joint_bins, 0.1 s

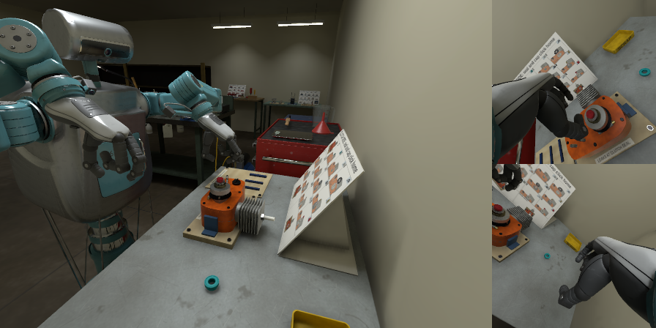R joints 98 70 -55 125 -102 96 -129, 459 -305 259, -1 0 -100, 100 -1 -1, 37, tips 16 10 117, 15 81 112, 6 44 75. L joints 105 5 -79 88 58 -95 78, 547 -43 203, 0 0 -100, -100 0 0, 22, tips 16 -21 107, 17 -71 108, 6 -44 74. Torso joints 252. Base. Camera 777 -576 430, -26 89 -37, 96 29 3

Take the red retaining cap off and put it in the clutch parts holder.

125 127 126 128 124 125 128 82 128 126 129 129 126 127 128 128 128 125 128 126 129 126 130 128 43 128 123 127 129 133 126 128 128 126 128 128 128 128
